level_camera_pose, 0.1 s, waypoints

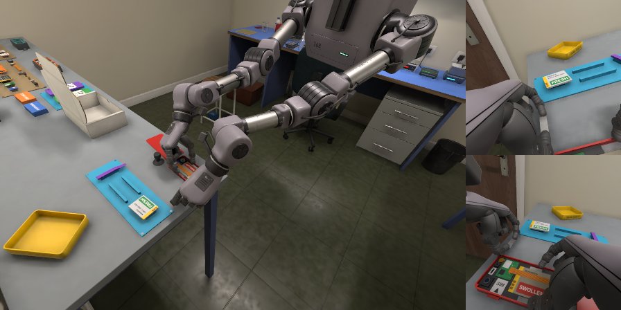R -120 499 498, 33 90 -28, -71 4 -70, 33, tips 15 14 125, 23 78 125, 5 45 62, -12 43 56, -28 40 51. L -95 514 378, -29 93 21, 53 -2 85, 13, tips 14 -27 110, 22 -64 111, 5 -45 63, -12 -43 56, -28 -40 51. Base. Camera 521, 5 67 74, 100 -8 0
R470625375533590472429504430033t500500500i500500500m500500500r500500500l500500500 L476629345471593521553498585013t500500500i500500500m500500500r500500500l500500500 B500500500

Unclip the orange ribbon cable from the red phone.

R471628376533591473429505430017t504541487i497461485m500499500r500499501 L477630345470593521553498585000t505475487i498522485l500501501
